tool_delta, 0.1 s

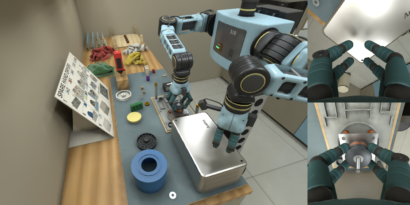R 102 494 606, 0 100 1, 97 0 26, 29, tips 19 -23 130, 19 22 130, -19 24 131, -19 -25 131. L 194 397 311, 0 100 0, 50 0 87, 19, tips 19 18 131, 19 -18 131, -19 -17 131, -19 17 131. Base. Camera 1440, -2 62 79, 100 3 0

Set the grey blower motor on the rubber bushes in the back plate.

R500500501501500500485t499508498i500488496m500485495r500515495 L500500500500500500499t500500500i500500500m500500500r500500500 B500500500
